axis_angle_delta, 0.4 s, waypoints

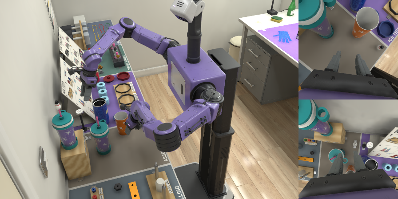R 590 -109 1128, 34 9 -93, 27 -96 1, 34. L 393 4 934, 21 -37 -91, -87 -49 0, 46. Base. Camera 547 1139 2019, -18 -77 -62, -96 27 -6

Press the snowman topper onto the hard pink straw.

right position: 4.3 -10.2 1.3; rotation: 0.06 -0.25 -0.97 12.4
left position: -6.7 -9.1 -1.8; rotation: -0.02 0.01 -1.00 23.3
base: 0.0 0.0 0.0
